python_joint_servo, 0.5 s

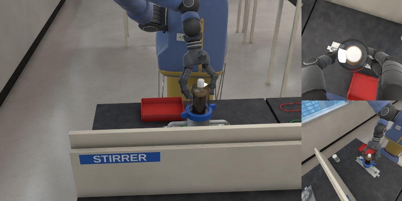R joints 133 21 -114 113 -58 9 -109, 760 44 202, 41 17 -90, 38 -93 0, 75, tips 0 -48 176, 15 49 178, -15 50 178. Torso joints 455. Base. Camera 2075 7 958, -85 -11 -52, -11 99 -3
arm.servo_j([2.315, 0.371, -1.991, 1.968, -1.013, 0.156, -1.900])
arm.gripper.move(0.075)
arm.move_thumb(0.000, -0.048, 0.176)
arm.move_index(0.015, 0.049, 0.178)
arm.move_middle(-0.015, 0.050, 0.178)
torso.move(0.455)
base.move(0.000, 0.000, 0.000)

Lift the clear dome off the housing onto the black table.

arm.servo_j([2.328, 0.373, -1.982, 1.961, -1.020, 0.175, -1.903])
arm.gripper.move(0.058)
arm.move_thumb(0.000, -0.027, 0.172)
arm.move_index(0.015, 0.030, 0.176)
arm.move_middle(-0.015, 0.031, 0.176)
